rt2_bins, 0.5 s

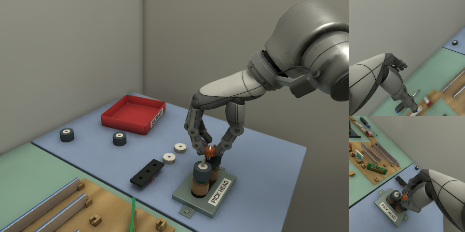R 508 -264 950, 1 1 -100, 91 42 1, 13, tips 16 36 134, 25 65 135, 7 64 136, -11 60 132. L 649 183 1101, 0 0 -100, -100 0 0, 104, tips 9 10 133, 25 -112 135, 6 -113 135, -11 -113 131. Base. Camera 302 77 1220, 58 -67 -48, -74 -67 5

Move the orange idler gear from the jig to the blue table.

0 138 134 160 128 128 128 255 128 128 128 128 128 128 128 128 128 128 127 128 128 128 128 128 128 128 0 128 128 128 128 128 128 128 128 128 128 128 128 128 128 128
